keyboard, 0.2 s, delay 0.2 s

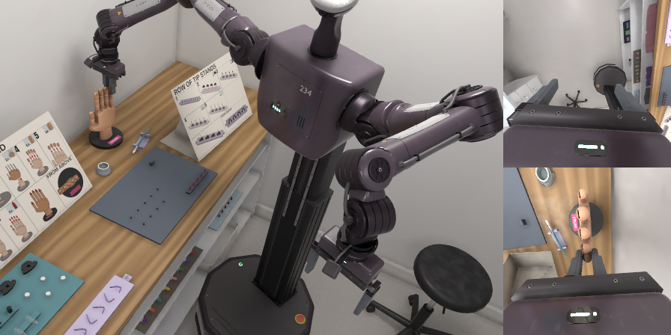R -372 1010 1469, -1 100 0, -88 0 47, 17. L 277 739 511, 0 100 0, -72 0 70, 110. Base. Camera 2064, 10 66 74, 99 -15 0

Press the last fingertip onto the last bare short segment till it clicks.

R> f1 x17
